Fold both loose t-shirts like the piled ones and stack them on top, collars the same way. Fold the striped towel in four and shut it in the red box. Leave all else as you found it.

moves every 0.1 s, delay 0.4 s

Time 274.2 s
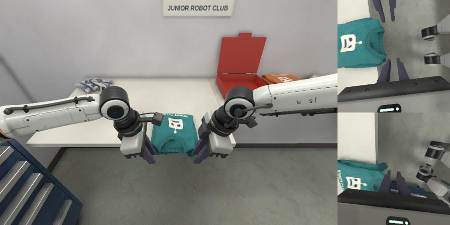C540 R523616324476597509499509400022e600520287 L485616324524597509501509400021e398551290 E500540

hold
hold
hold
hold
hold
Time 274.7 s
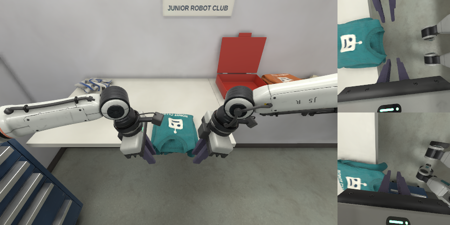C540 R523616324476597509499509400022e600520287 L485616324524597509501509400021e399551290 E500540

R501500491503500502500 L500500490503500498500
R501500481507501504500 L500500481507499496500
R501500476508501504500e520501486 L499500477508499496500
R501500478507501504500e520509487 L499500479507499496500
R500500487504500503500e514507491 L500500487504500497500
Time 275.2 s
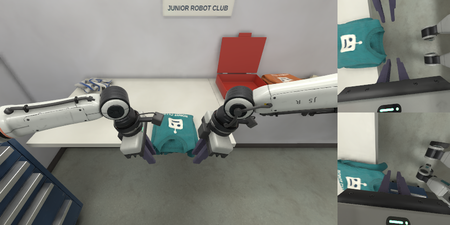C540 R523616324475596509499509400022e602520286 L485616323524597510501510400021e397551289 E500540

Re504503497 L500500495501500499500
hold
L500500501
hold
hold
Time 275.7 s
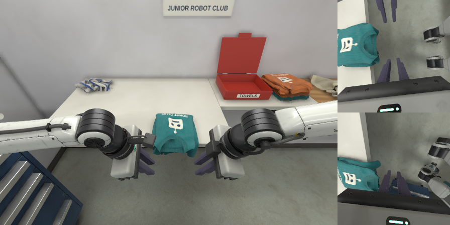C540 R523616314469593521497521402022e609521281 L485616314531593521503521402021e390553284 E500540

R499502504506498501540 L501502504506503499540
R499503508513495501540 L502503507513506499540
R498503508515493501540 L503503508515506499540
R497503508515493502540 L503503508515506499540e494504494
R498503508515494502540 L503504508515507499540
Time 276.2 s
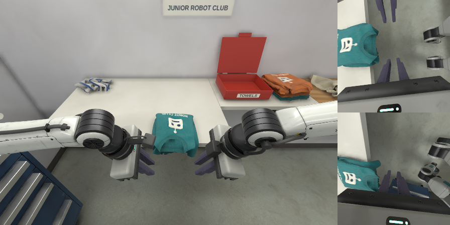C540 R523616315469592523498524403022e610522280 L485616315531592523502524403021e390553284 E500540

R498503508515494502540e513528492 L503503508515507498540
R498503508515494501540e515533490 L503503508515506498540
R498503509515494501540e513534488 L503503509515506499540e497507494
R498503509516493502500e512533486 L503503509515506499526e494512490
R497502508515493502500e511534483 L502502508515506498500
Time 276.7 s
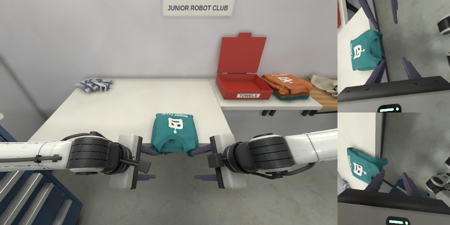C540 R522618319463583542508548413074e613528278 L486618319537583543492548413066e387556281 E500540

R493501504511494502500e510540480 L501502506511505499500
R496501504508497501500e510547474 L501502504507503500500
R501501504506498501500e507547469 L502501504506502499500
R500502503506497501500e504545467 L501501503506502499500
R500502503506498501500e500543467 L501501503506503499500
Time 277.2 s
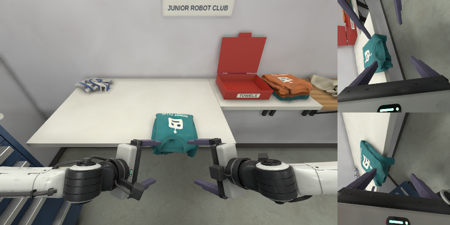C540 R520619323454567558517571432125e621551269 L488620323545567559484572432125e383563275 E500540

R499501504507498501500e495543465 L501502504506503500500
R500501505508497501500e491544461 L501502504507503500500
R501502505508497501500e489538463 L501502504508503499500
R501503505508498501500e489530468 L501502505508503499500
R500503506511496501500e487526468 L502501506510504499500
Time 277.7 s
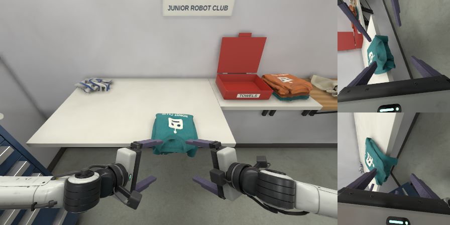C540 R520620325451560563519578440125e623571256 L488620325549559564482578441125e382565272 E500540

R499503507514495501500e487523469 L503502508513506499500
R499503508515494501500e489516476 L503503508515506499500
R498503508514494501500e492510484 L502503508515506498500
R499502505509497501500 L501502505509504499500
L500501501
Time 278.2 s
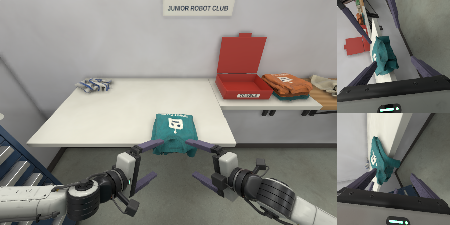C540 R520621328445547569521588457125e617590237 L489621328554547569479588457125e381569268 E500540

L500499500501500500500
R500500500500500500500
hold
R500500501 L500500501
R498500508 L502500508
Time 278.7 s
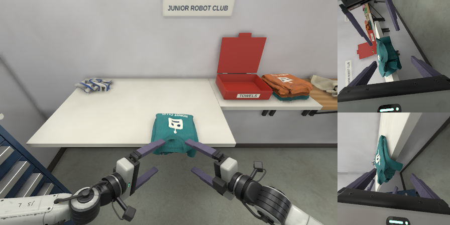C540 R519622331440534572522594474125e613595229 L490622331560535572478594473125e381575263 E500540

R495500515e492507511 L504499515
R494500519e488510512 L505499519
R495499519e488509512 L505499519
R495499519e488508512 L505500519
R495499519e488507512 L506500519
R495499519e490505514 L505499519
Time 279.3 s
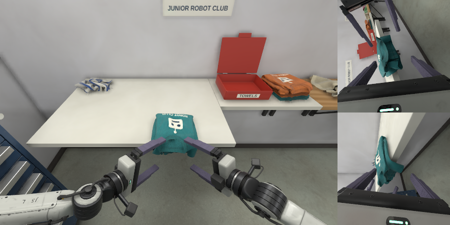C540 R518622334440534572522594474125e612596232 L491622334560534572478594474125e382575265 E500540

R495499518e492502515 L505499518
R497500511e496501510 L502500511
Re499500503
L500500500
hold
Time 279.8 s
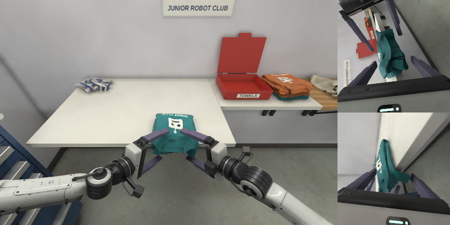C540 R515622345440534572522594474125e605600239 L494622345560534572478594474125e387575271 E500540

R500500500500500500460 L500500500500500500460
R501499498 L499499498
R501497496 L498498496
R502497495 L498497494
R502497495 L499497494
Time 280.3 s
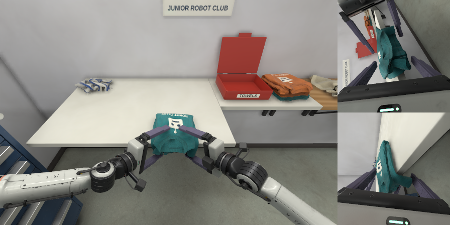C540 R515622348440534572522594474125e604600242 L495622348560534572478594474125e388574273 E500540

R502497495 L499497495
R501497496 L499497495
R501494495 L499494496
R500491495 L499491495
R500490495 L500489495
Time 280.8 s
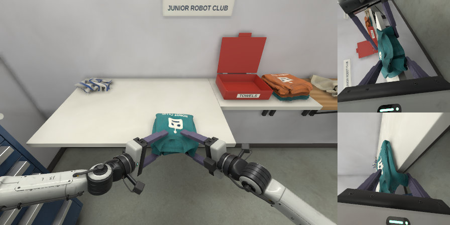C540 R516620345440534572522594474085e606600240 L494620345560534572478594474085e386574271 E500540

R500489495 L500490496
R500490497 L500491497
R500492499 L500491498
R500492499 L500491499
R500492499 L500492499
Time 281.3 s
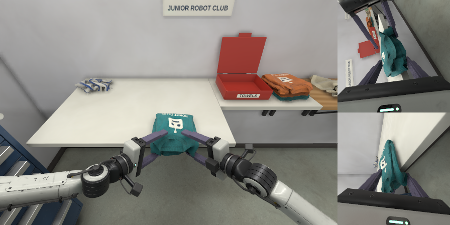C540 R516616343440534572522594474085e606600238 L494616343560534572478594474085e385572271 E500540

R500495500
R500498500 L500499500
hold
hold
hold
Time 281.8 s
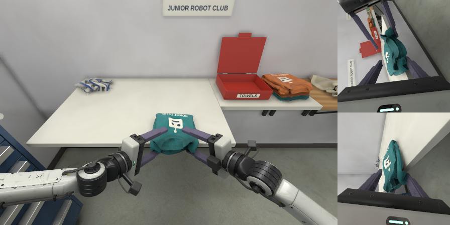C540 R516612342440534572522594474085e607599239 L494612341560534572478594474085e384569272 E500540

R503502496500500500460 L498501496500500500460
R505503493500500500460 L496502493500500500460
R504504494500500500460 L496504494500500500460
R502505497 L497505497
R502506499500500500460 L498505499500500500460
R502506499500500500490 L498506499500500500460
R502505499500500500490 L498506499500500500460
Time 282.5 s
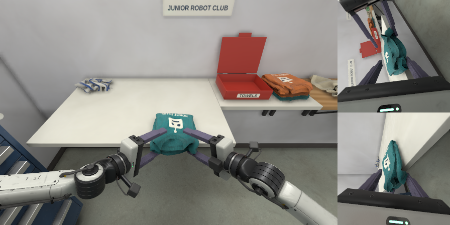C540 R517612340440534572522594474084e609598237 L493612340560534572478594474085e383569270 E500540

R502505499500500500490 L498505499500500500490
R501503499500500500490 L499503499500500500495
R500501500500500500490 L499502500499500500495
R500500501500500500490 L500502500499500500495
R500501500500500500490
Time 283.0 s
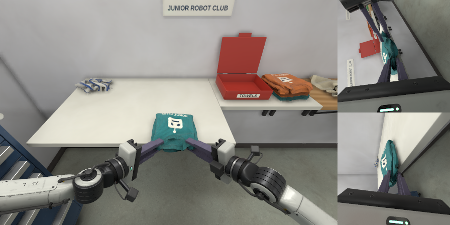C540 R518615339440534572522594474032e609598235 L491615339560534572478594474010e382571268 E500540

R500501500500500500490
R500500500500500500490
R500500500500500500494
R500500500500500500493
R500500500500500500493
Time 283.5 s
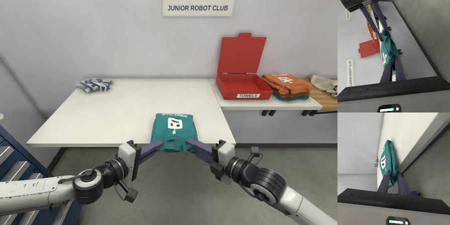C540 R518616339440534572522594474022e609598235 L491616339560534572478594474010e382571268 E500540

hold
R500500500500500500495
R500500500500500500495
R500500500500500500495
hold
hold
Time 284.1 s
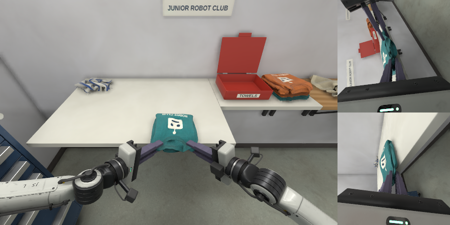C540 R518616339440534572522594474010e609598235 L491616339560534572478594474010e382571268 E500540

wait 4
R500491502497500500500 L500491502498500500500
R500481504495500500500 L500481504495500500500e497477511
R500477504494500500500 L500477504494500500500e497471513
R500477504494500500500 L500477504494500500500
R500476506494500500500 L499476506493500500500
R500475509493500500500 L499475509493500500500
R500474510492500500500 L500475510493500500500
R500475509493499500500 L501474509492500500500
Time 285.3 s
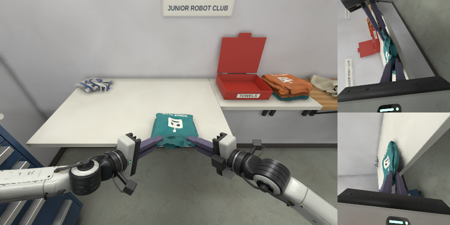C540 R518608340440539569522592467010e611595241 L491608340560539570478592467010e381561273 E500540

R500475509493500500500 L500475509492500500500
R500475510492500500500 L500475510492500500500
R500475510492500500500 L500475509492500500500
R500475509493500500500 L500476508492500500500
R500476505494500500500 L500476505493500500500
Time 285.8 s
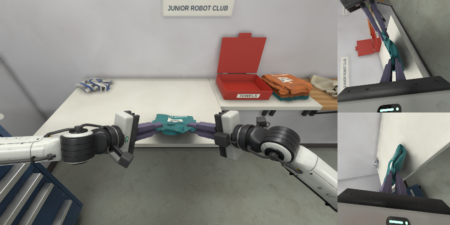C540 R518596344439547564522587457010e611590253 L491596344560547564478587457010e381547277 E500540

R500477501495500499500 L500477502494499500500
R500477500495500500500 L500478500495499500500
R500478500495500500500 L500479500495500500500e504476496
R500478500495500500500 L500478500494500500500
R500478500495500500500 L500477500494500500500
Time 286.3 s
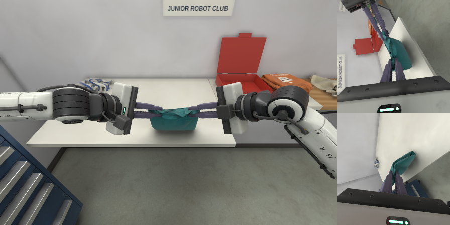C540 R518582349439555557522580445010e608582267 L491582349560555557478581445010e384528279 E500540

R500477500494500500500 L500478499495500500500
R500478499495500500500 L500479498495500500500
R500479494496500500500 L500479493496500500500
R501480489 L501480488497500500500
R500480486498500500500 L500480486498500500500e497490492
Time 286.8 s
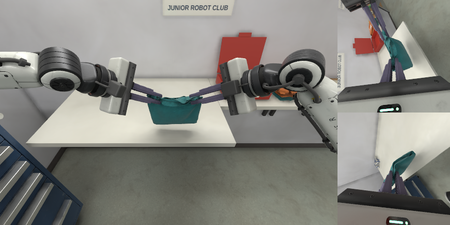C540 R518569349439561551522575438010e605574276 L491569349560561552478575437010e386516277 E500540

R500480486 L500481486498500500500e498489492
R500481486498500500500 L500481486498500500500
R500481486498500500500e496490507 L500481486498500500500
R500480486498500500500 L500480486498500500500
R500482487498500500500 L500482487498500500500
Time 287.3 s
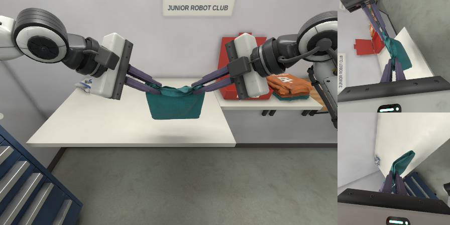C540 R518557345439564547522571433010e604566282 L491557345560564548478571433010e386512274 E500540

R500489492 L500489492
L500497498499500500500
hold
hold
hold
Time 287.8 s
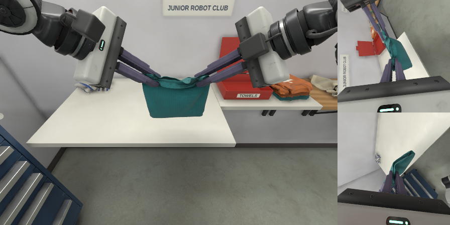C540 R519547337439565545522569431010e603560285 L491547337560565546478569431010e384508270 E500540

hold
hold
hold
hold
hold
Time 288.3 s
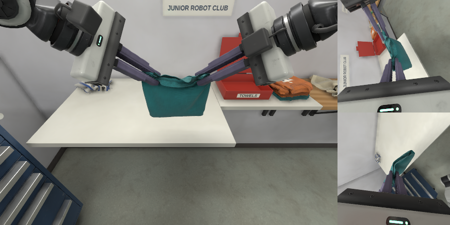C540 R518546337439565545522568430010e603560285 L491546336560566545478568430010e384507270 E500540

hold
hold
hold
B501500496
B503500490
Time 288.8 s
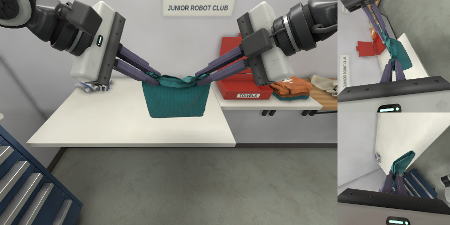C540 R518546337439565545522568430010e603560285 L491546336560566545478568430010e384507270 E500540

B504500483
B506500476
R501500500 L501500499 B508500468
L501500500 B509500461
B511499456
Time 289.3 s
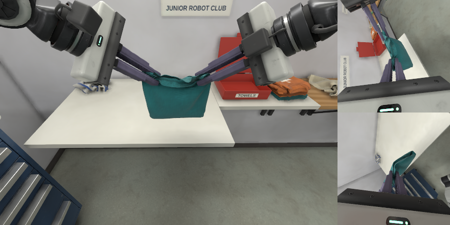C540 R519546337439565545522568431010e603560285 L491546337560566546478568430010e385507270 E500540

B512499450
R501500500 B514499444
L501500500 B515499439
B516499435
B516499431
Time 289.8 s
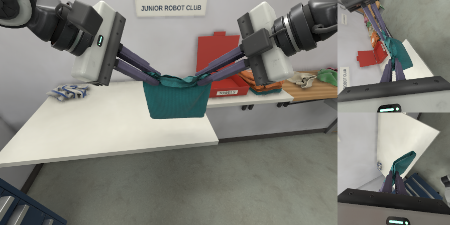C540 R519546337439565545522568431010e603560285 L491546336560566545478568430010e385507270 E500540

B517499427
B519499423
R501500500500501500500 B520499421
L501500500500501500500 B520499420
B519498419
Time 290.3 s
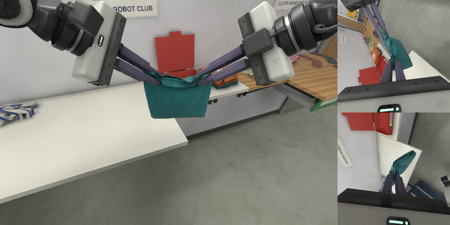C540 R519546336439565545522568430010e603560285 L492546336560566545478568430010e385507270 E500540

B519498418
L500500500 B520498418
B520499419
B519499420
B519499422
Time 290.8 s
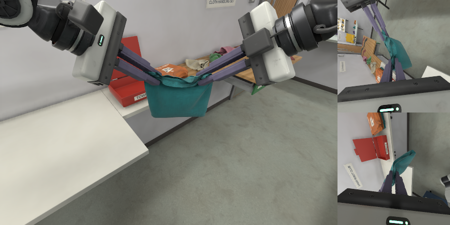C540 R519546336440565546522568430009e603560285 L492546336561566545478568430010e385507271 E500540

B518498425
B518499428
B517499432
B515499436
B514499441
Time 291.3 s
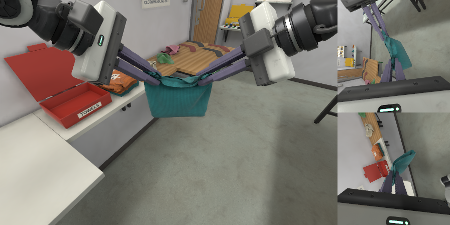C540 R519546336440565546522569430009e603560285 L492546337561566545478568430010e385507271 E500540

L500500499 B513499446
R499500500 B512500452
R499500500 L499500500 B510500458
B509500465
B507500471
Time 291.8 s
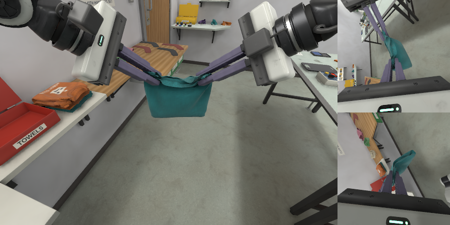C540 R519546336440565546522568430009e603560285 L492546337561566545478568430010e385507271 E500540

B505500478
R499500500 L499499499 B503500485
B502500492
L499500500 B503500498
B508500501
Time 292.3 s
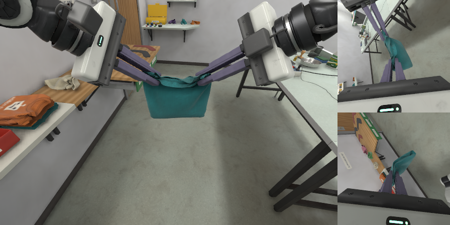C540 R519546336440565546522568430009e603560284 L491546336561566545478568430010e385508271 E500540

B516500501
B525500500
L500501501 B534500500
B541500500
B548500500
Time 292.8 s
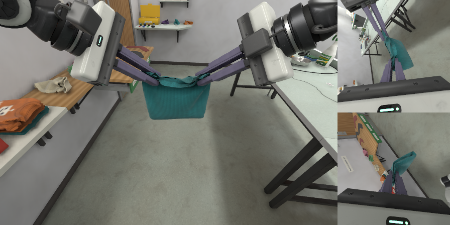C540 R519546337440565546522569431009e603560285 L491546337561565545478568430010e384508271 E500540

B553500500
B558500500
B563500500
B566500500
B567500500
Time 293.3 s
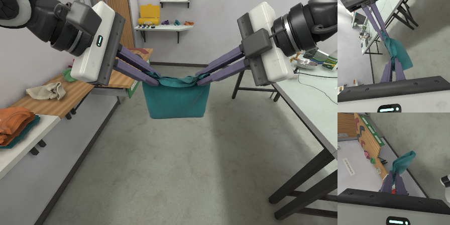C540 R519546337440565546522569430009e603560285 L491546336561565545478568430010e384508271 E500540

B568500501
B568500501
B567500500
B565500500
B562500500
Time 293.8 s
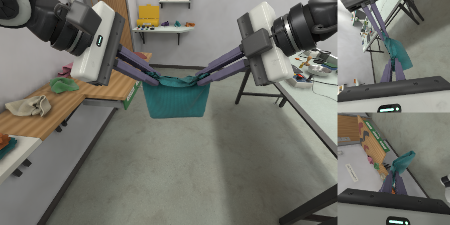C540 R519546337440566546522568430009e603560289 L491546336561566545478568430010e384508274 E500540

B557500500
R500499500500500500500 B551500500
R500499499 B545500501
B538500501
B531500500
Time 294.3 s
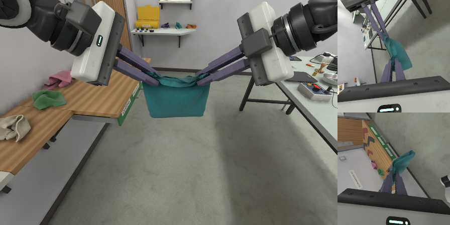C540 R519546337440566545522568430009e603560285 L491546336561566545478568430010e384508270 E500540

B523500500
B514500500
B506500500
B502500503
B501500509
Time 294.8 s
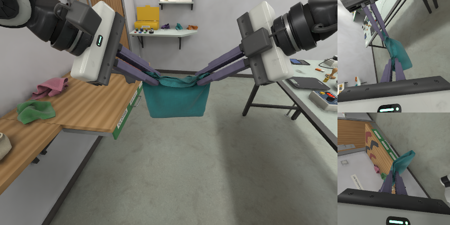C540 R519546336440566545522568430009e603559285 L491546336561566545478568430010e384508270 E500540

B503500516
B506500523
R499500501 L499500500 B508500530
B509500536
R499500500 B510500542
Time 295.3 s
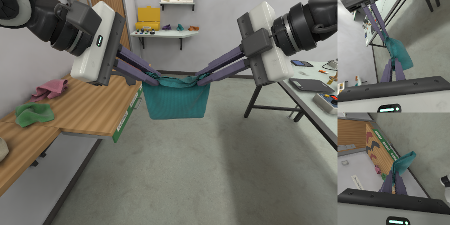C540 R519546337440566545522568430009e603560285 L491546336561566545478568430010e384508270 E500540

L499500500500499501500 B511500548
R499500500 B512501554
L500500500500500500500 B514501559
B515501563
B515501567
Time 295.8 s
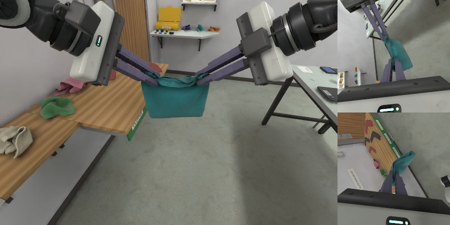C540 R518546337440566545522568430009e602559285 L491546336561565545478568430010e384508270 E500540

R500500500500499500500 B516501571
L499500499 B517501575
L499500500 B518501578
B518501579
B519502581
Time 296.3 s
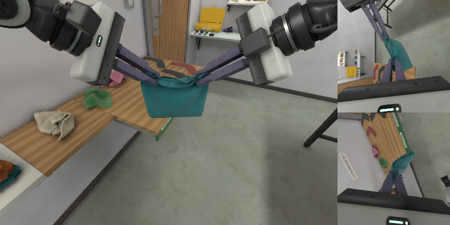C540 R518546337440566545522568430009e602559285 L491546336560566545478568430010e384508270 E500540

B519502582
B519501582
B519501582
L500500500500499500500 B519502582
B518502580
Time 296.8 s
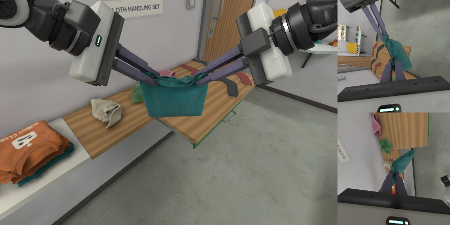C540 R518546337439566545522568430009e600560290 L491546336560566546478568430010e382508267 E500540

B517501578
B517501575
B517501572
L500500500 B516501569
B515501565
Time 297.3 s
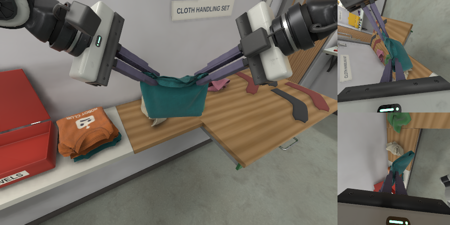C540 R518546337439566545522568430009e602559285 L491546336560566546479568430010e384508270 E500540

B514501560
B513501555
B511500550
B510500545
R501499499 B509500538
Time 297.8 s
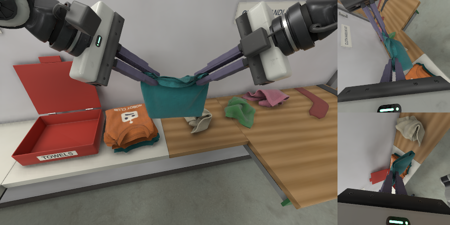C540 R518546337439566545522568430009e602560285 L491546336560566546479568430010e384508270 E500540

L501500500 B507500532
B506500525
R501500499 B504500518
B503500512
R501500500 L501500500
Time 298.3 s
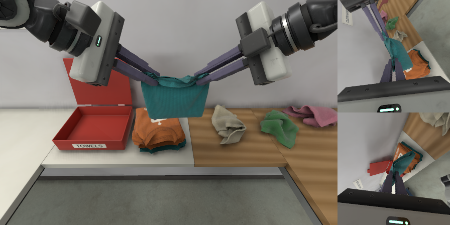C540 R518546337439566545522568430009e602559287 L491546336560566546479568430010e384508269 E500540

hold
hold
hold
hold
hold
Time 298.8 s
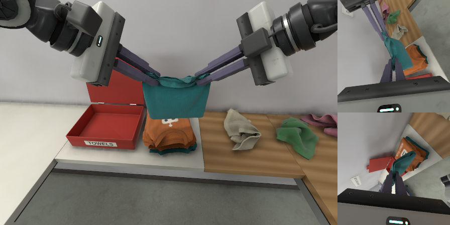C540 R518546337439566545522568430009e603560285 L491546336560566546479568430010e385507270 E500540

hold
hold
hold
hold
hold
